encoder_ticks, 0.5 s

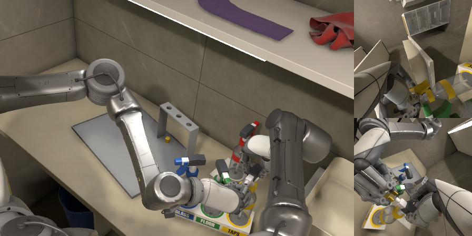R joints 80 68 -66 88 124 -67 -69, 698 -268 255, 25 3 -97, -14 99 -1, 17, tips 15 32 134, 26 64 136, 7 65 135, -11 47 60. L joints 97 5 -100 91 7 -72 40, 629 -285 239, 94 17 -30, -20 98 -6, 7, tips 16 -35 134, 18 -67 135, 7 -49 68, -11 -47 60. Torso joints 715. Base. Camera 29 -606 976, 55 55 -63, 75 -65 10
2961,2820,1301,3050,3456,1283,1258,17,15,32,134,26,64,136,7,65,135,-11,47,60,3153,2102,910,3086,2124,1225,2502,7,16,-35,134,18,-67,135,7,-49,68,-11,-47,60,715,0,0,2048

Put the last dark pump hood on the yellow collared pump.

2959,2819,1299,3051,3455,1286,1258,1,24,63,122,23,49,129,6,50,127,-11,46,60,3142,2169,891,3117,2038,1359,2514,0,21,-65,122,22,-38,122,7,-48,68,-11,-46,60,718,0,0,2048
